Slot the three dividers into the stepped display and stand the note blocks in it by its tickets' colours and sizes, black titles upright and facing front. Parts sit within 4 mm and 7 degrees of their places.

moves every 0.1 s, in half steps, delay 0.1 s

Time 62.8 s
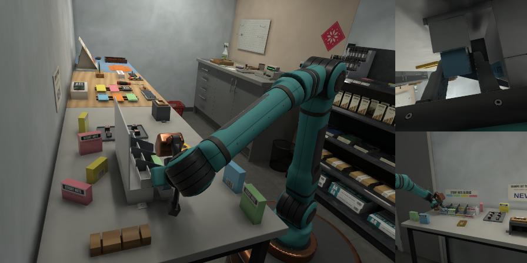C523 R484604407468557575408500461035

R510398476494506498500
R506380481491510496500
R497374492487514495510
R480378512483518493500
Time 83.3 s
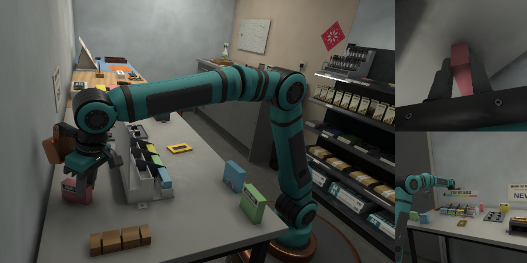C523 R437607383484599505473500404023

hold
R502476501
R502450501
R505416505
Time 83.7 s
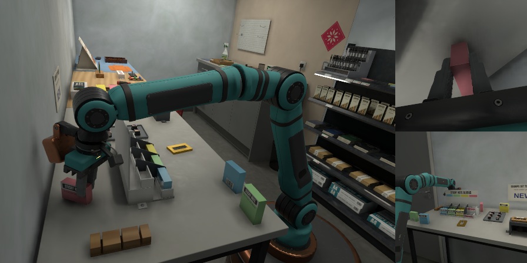C523 R437605383484599504473500404023

R509392508500498500500
R513378517500494500500
R519372524500490500500
R524372535500486500500
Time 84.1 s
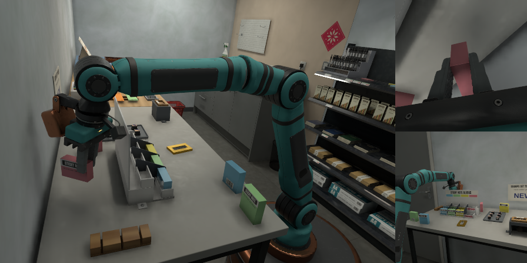C523 R438587385483599504475500403023

R529374540500482500500
R532380548500478500500
R533386555502472500500
R534392561502466500500
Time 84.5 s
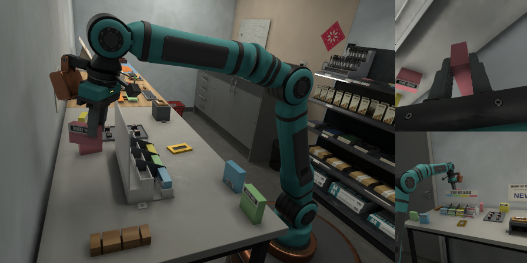C523 R443565392483599502486500401023

R534402567500460500500
R530420566500456500500
R526434566500454502500
R521452564500454502500
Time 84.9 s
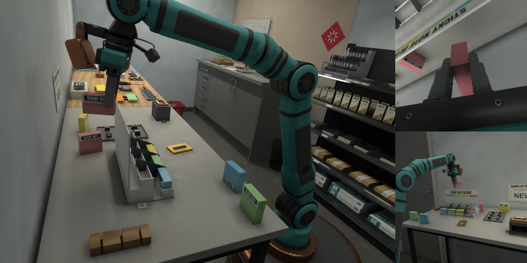C523 R448549404483599498511500401023

R519464562500456500500
R517474559500456500500
R514480558500456500500
R515486557500456500500
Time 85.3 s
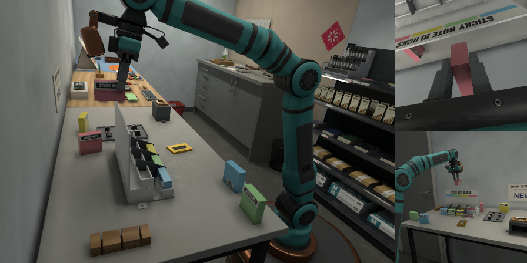C523 R451543414484598493538500408023

R515488558500456500500
R513496555500454500500
R511500557500454500500
R513504557500454500500
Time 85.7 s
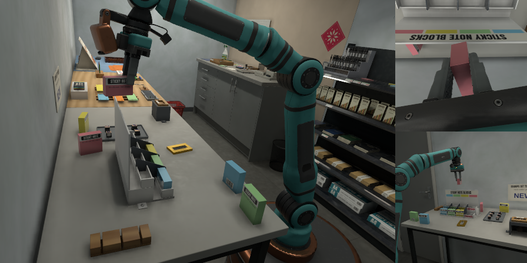C523 R454542424486598489563500422023

R514506557500456500500
R514510557500456500500
R512514556500456500500
R512520559500456500500
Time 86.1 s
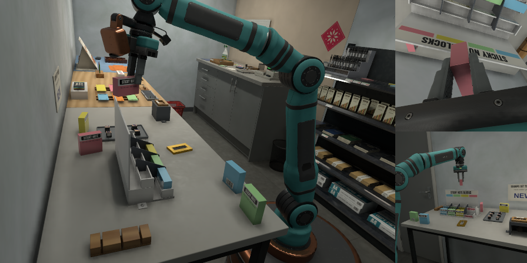C523 R456544435490598485582500442023

R514522558500454500500
R516528562500454500500
R516532563500454500500
R516542565500456500500
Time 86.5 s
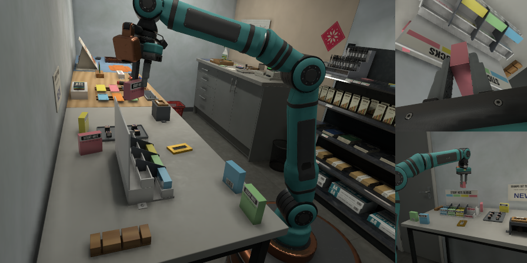C523 R458548445495598483595500468023

R518550566502456499500
R517562564502456500500
R516572564502454500500
R513584557500454500500
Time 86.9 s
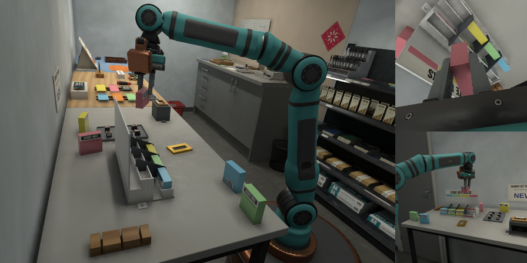C523 R460558457499598482600500495023

R509594550500454500500
R502602536502456500500
R495602524502458500500
R492588511502464500500
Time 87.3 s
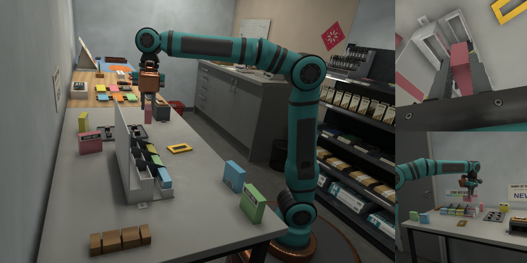C523 R461576466504598483597500523023

R491568502500472500500
R494538498499484502500
R499516497
R503500499500498500500
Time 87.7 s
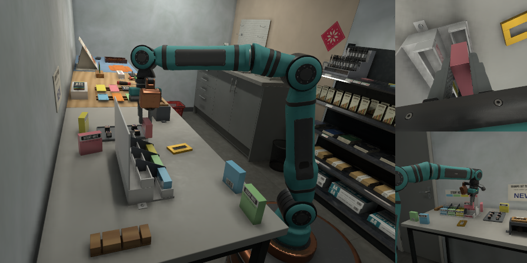C523 R459588466507599484592500538023

hold
hold
R501506498
R503514499
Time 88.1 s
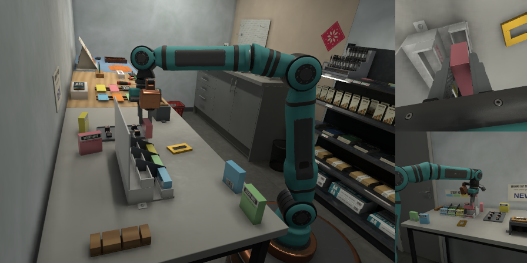C523 R459588467507599484592499539023

R503518499
R503520499
R503530497
R504542495
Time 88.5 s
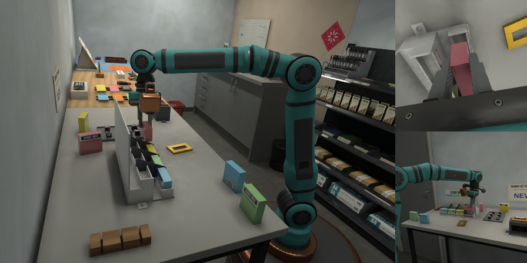C523 R459592467507599484592499539023

R504542495
R503532497
R503522499
R502520501499500502500
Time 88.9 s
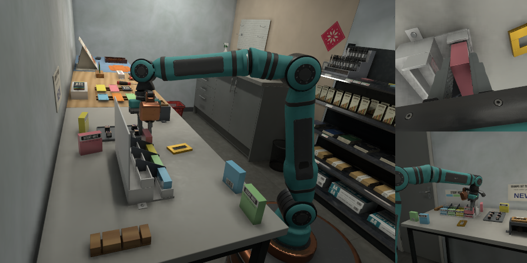C523 R459599466507599484592499539023

R502524501
R502526501
R500522500
R503516499
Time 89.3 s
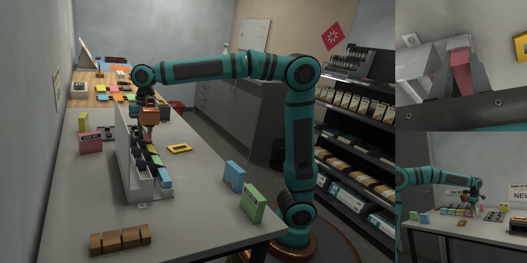C523 R459604466506599484592500539023

hold
R503500499
hold
hold
hold
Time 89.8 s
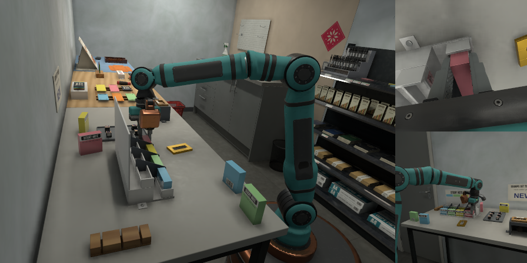C523 R459606466507599484592500539023

hold
R503498497
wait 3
R503498497500500500513
hold
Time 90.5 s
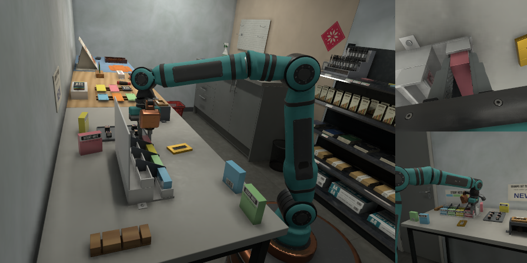C523 R459606466507599484592500539025

hold
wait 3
R502476501
R499452502
R498418504500504500500
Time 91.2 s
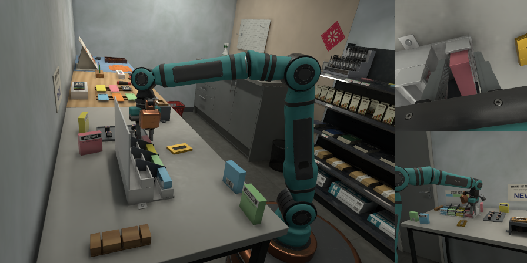C523 R459605466507598484592500539036

R497396503498510499500
R492378499498516499500
R486374497496520499500
R476374491496526499500
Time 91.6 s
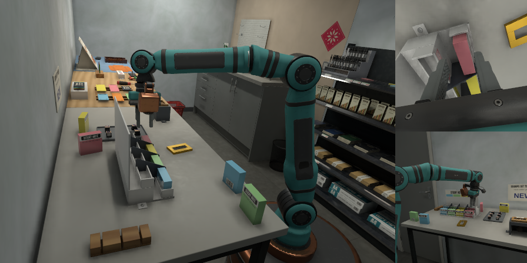C523 R458588467506598483594500534036

R465378486494530498515
R448386477494536498500
R431398470494538499500
R413416463492540501500
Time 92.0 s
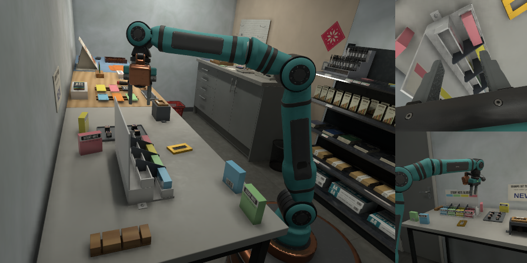C523 R452567464504598479599500517051

R400438455492542501500
R390468453492542502500
R387496452492542500500
R394532456492544503500
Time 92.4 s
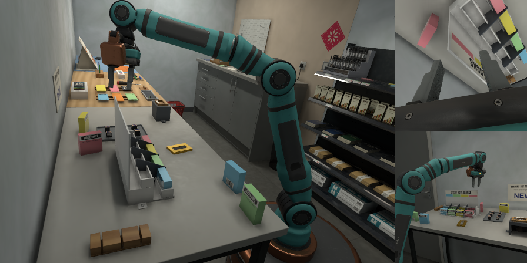C523 R435555457498597475600500492051

R407562461492544503500
R428588469493542504500
R443606475493540504500
R456618484493536505500
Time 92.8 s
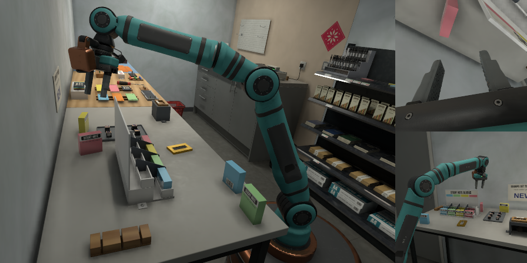C523 R418563451490596472594500466051

R469620489495532504500
R484610495496526504500
R492592498497518504500
R499556498498510501500
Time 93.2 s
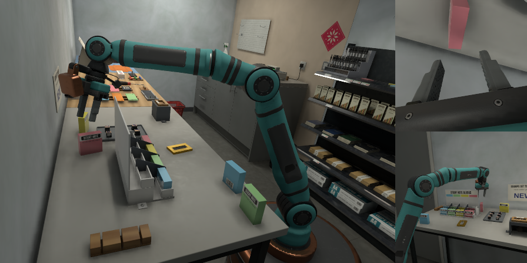C523 R411584448483594472585500448051

hold
R502504499500502500500
hold
hold
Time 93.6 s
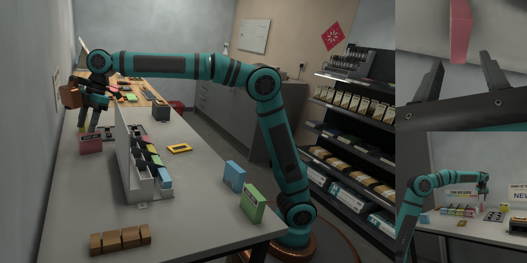C523 R411592448481594471583499444051

R502514499
R503532501501498502500
R503540501
R503536501
